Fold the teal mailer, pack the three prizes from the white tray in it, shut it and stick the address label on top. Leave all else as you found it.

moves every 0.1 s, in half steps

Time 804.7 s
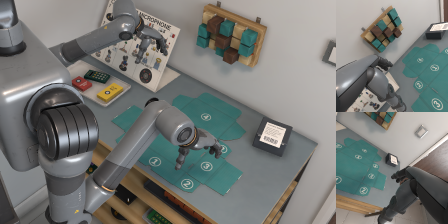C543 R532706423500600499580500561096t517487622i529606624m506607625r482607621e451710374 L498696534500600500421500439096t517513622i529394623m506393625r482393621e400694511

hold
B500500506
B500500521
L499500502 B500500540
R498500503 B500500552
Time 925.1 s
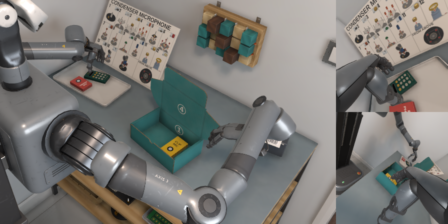C543 R562724445493600505418491556096t517487622i529605624m506607625r482607621e530686366 L436747589501600500465500406069t517497623i527411625m506411625r484410621e347691518

L492512524
L499502502502498501500
hold
hold
hold
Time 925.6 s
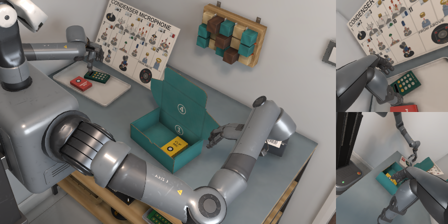C543 R562724445493600505418491556096t517487622i529605624m506607625r482607621e530686366 L435747590500600500468501405069t517497623i527411625m506411625r484410621e349693519

hold
hold
L500500500
hold
hold
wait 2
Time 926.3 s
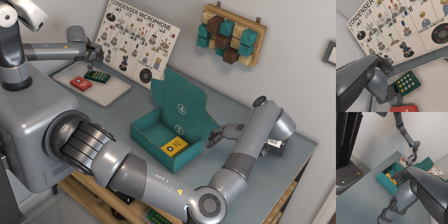C543 R562724445493600505418491556096t517487622i529605624m506607625r482607621e530686366 L435748590500600500468500405069t517497623i527411625m506411625r484410621e349693519

L500500500
hold
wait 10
L500518500
L500538503
L502546501
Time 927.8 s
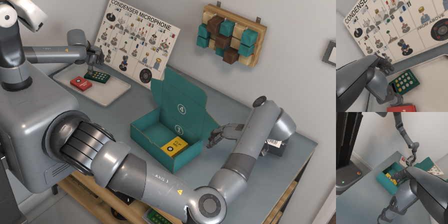C543 R562724445493600505418491556096t517487622i529605624m506607625r482607621e530686366 L436753590500600500467500405069t517497623i527411625m506411625r484410621e350695518

L500542503
L500542500
L498538499
L498524499
hold
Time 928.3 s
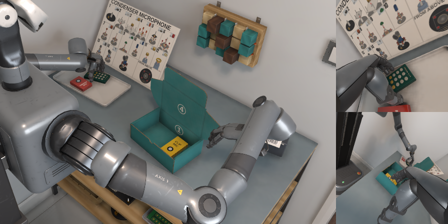C543 R562724445493600505418491556096t517487622i529605624m506607625r482607621e530686366 L436762590500600500467500405069t517497623i527411625m506411625r484410621e352699517

hold
hold
hold
hold
L500498500
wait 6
L496504495t500494500i499505500m500505500r500505500
L496508489
L496508489t500494500i500501500m500501500
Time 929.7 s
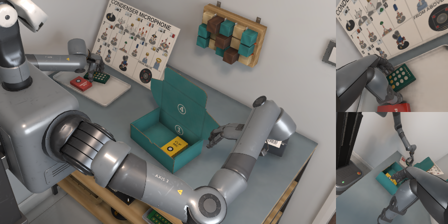C543 R562724445493600505418491556096t517487622i529605624m506607625r482607621e530686366 L435762590500600501467501405063t517493623i527414625m506413625r484414621e352699516

L496510489t500495500m500498500r500505500
Lt500495500i500499500r500505500
L499508494t500496500
Lt500496500r500505500
L498506496497500500500t500496500
